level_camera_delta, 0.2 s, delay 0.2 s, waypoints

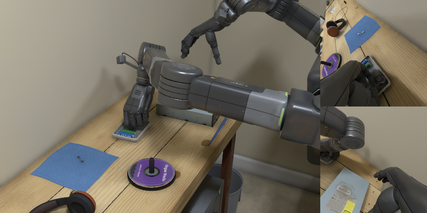R 134 485 1238, 0 100 0, -89 0 46, 96, tips 15 -12 123, 21 106 124, 4 106 125, -13 107 122, -28 104 102. L -65 660 1111, 10 98 17, 47 -19 86, 3, tips 18 -34 106, 18 -60 108, 6 -44 74, -10 -40 66, -22 -39 60. Camera 664, 0 47 88, 100 -1 0

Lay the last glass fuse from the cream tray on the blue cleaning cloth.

R500500500 L498502493499500501501t500501500i500500500m501500500r500500500l500500500
